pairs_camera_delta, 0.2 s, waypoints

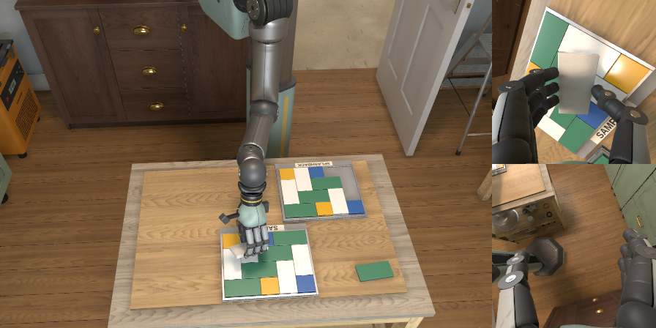R -469 -699 1598, -9 98 20, -99 -12 12, 126, tips 0 -75 145, 23 74 147, 0 74 147, -23 74 147. L 9 231 1311, -4 89 45, -46 -42 79, 45, tips 0 34 145, 23 -29 146, 0 -29 147, -23 -28 147. Base. Camera 2063, 0 -66 -75

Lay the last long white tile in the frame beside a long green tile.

R: position x=+0 y=+1 z=+0 | L: position x=+62 y=-14 z=+13 rotation rx=+0.5 ry=-7.0 rz=-7.2 grip=-15 thumb thumb_x=+0 thumb_y=-13 thumb_z=-3 index index_x=+0 index_y=+6 index_z=-1 middle middle_x=+0 middle_y=+6 middle_z=-1 ring ring_x=+0 ring_y=+7 ring_z=-1 | base forward=+0 left=+0 turn_left=+0.0
